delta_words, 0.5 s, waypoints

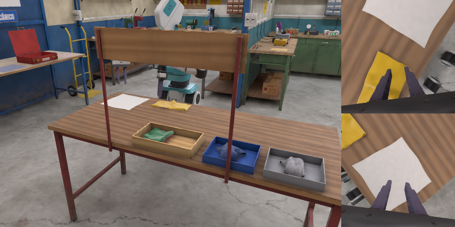R -373 581 1984, 2 96 -26, -94 -7 -33, 39. L -87 661 1935, -11 98 -19, -21 16 96, 38. Base. Camera 1523, 0 39 92, 100 0 0

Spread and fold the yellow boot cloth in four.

R right 0 L left 5 up 4 near 8 tipaway 1 ccw 20 tipleft 4
